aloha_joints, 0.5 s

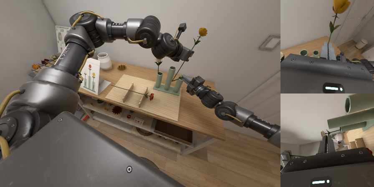R joints 72 27 -98 89 18 -7 -16, 686 14 254, 60 80 -2, 0 -2 -100, 5. L joints 106 29 -94 108 -38 -35 -54, 666 33 416, 79 -50 -36, -54 -84 -1, 2. Torso joints 755. Camera 119 37 648, 58 31 -75, 47 -88 0
[1.852, 0.503, -1.643, 1.891, -0.667, -0.607, -0.950, 0.02, 1.257, 0.479, -1.705, 1.554, 0.306, -0.128, -0.280, 0.04, 0.755]

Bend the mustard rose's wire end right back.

[1.851, 0.502, -1.644, 1.891, -0.666, -0.608, -0.952, 0.00, 1.361, 0.490, -1.764, 1.624, 0.313, -0.193, -0.598, 0.00, 0.755]
